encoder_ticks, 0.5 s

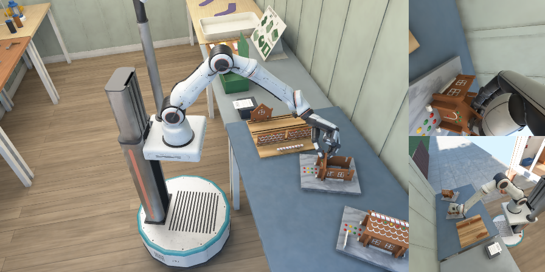R joints -7 37 94 104 -46 -113, 783 -105 127, 5 -75 -65, 100 6 0, 4, tips 21 51 176, 33 77 178, 9 75 178, -14 61 79, -31 60 72. Torso joints 541. Base. Camera 441 -1157 1218, -15 72 -68, 99 13 -8
1974,2464,3115,3233,1527,761,4,21,51,176,33,77,178,9,75,178,-14,61,79,-31,60,72,541,0,0,2048

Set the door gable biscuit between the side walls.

1974,2460,3116,3236,1527,755,7,21,49,176,33,78,178,9,77,177,-14,61,79,-31,60,73,541,0,0,2048
